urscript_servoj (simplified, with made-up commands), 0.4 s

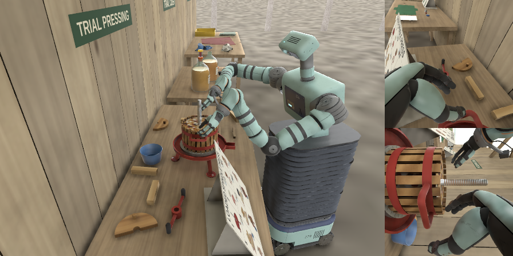R joints 82 72 -61 119 47 -42 26, 613 -123 242, 73 -1 -68, 31 90 31, 61, tips 12 5 104, 20 74 105, 5 82 105. L joints 70 8 -3 95 34 -136 153, 682 150 267, 66 -34 -67, -28 -94 19, 32, tips 13 -16 104, 20 -60 105, 5 -61 105. Torso joints 146. Base. Camera 910 1093 816, -17 -86 -48, -98 21 -2
right: servoj([1.4325, 1.2557, -1.0726, 2.0731, 0.8273, -0.7361, 0.4458])
right: rq_move(64)
right: set_thumb([0.012, 0.005, 0.104])
right: set_index([0.020, 0.074, 0.105])
right: set_middle([0.005, 0.082, 0.105])
left: servoj([1.2175, 0.1454, -0.0529, 1.6652, 0.5896, -2.3818, 2.6664])
left: rq_move(153)
left: set_thumb([0.013, -0.016, 0.104])
left: set_index([0.020, -0.060, 0.105])
left: set_middle([0.005, -0.061, 0.105])
set_torso([0.146])
set_base([0.000, 0.000, 0.0000])

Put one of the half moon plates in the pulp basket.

right: servoj([1.3516, 1.2981, -0.9984, 2.0206, 0.8229, -0.7438, 0.6187])
right: rq_move(76)
right: set_index([0.019, 0.075, 0.105])
right: set_middle([0.006, 0.073, 0.105])
left: servoj([1.1775, 0.2410, 0.0720, 1.8603, 0.8001, -2.3463, 2.4362])
left: rq_move(160)
left: set_thumb([0.012, -0.017, 0.104])
set_base([0.000, 0.000, 0.0002])
